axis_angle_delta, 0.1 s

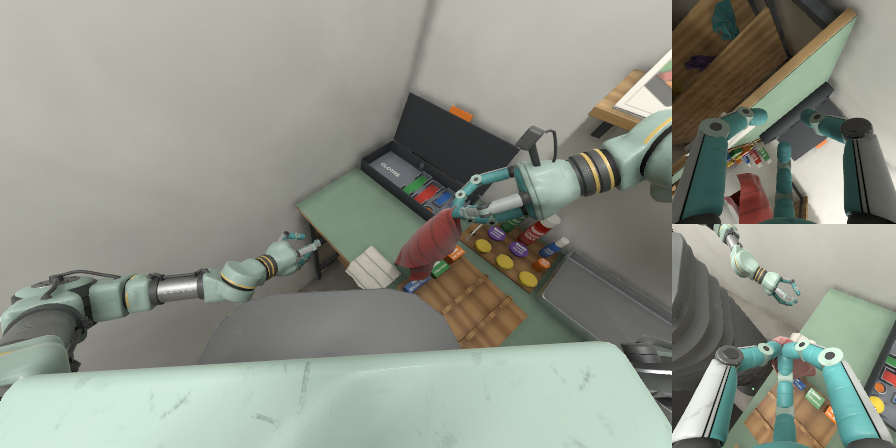R 332 -234 1161, 14 75 -64, 67 -55 -50, 0, tips 0 -11 144, 6 3 142, -4 4 142. L 430 62 884, 63 -57 -53, 75 63 22, 44, tips 0 30 147, 26 -15 146, -26 -15 146. Base. Head -3 56. Camera 95 -3 1492, 56 -3 -83, -5 -100 0

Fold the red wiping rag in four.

right position: 0.1 -0.2 -0.1; rotation: 0.65 0.64 -0.41 0.1; gripper: 1.8; thumb: 0.0 2.2 -1.4; index: -2.4 -1.3 -1.9; middle: 2.1 -1.5 -1.9
left position: 0.1 -0.2 0.0; rotation: 0.96 0.20 -0.19 0.2; gripper: 4.4; thumb: 0.0 0.0 0.0; index: 0.0 0.0 0.0; middle: 0.0 0.0 0.0
base: 0.0 0.0 0.0
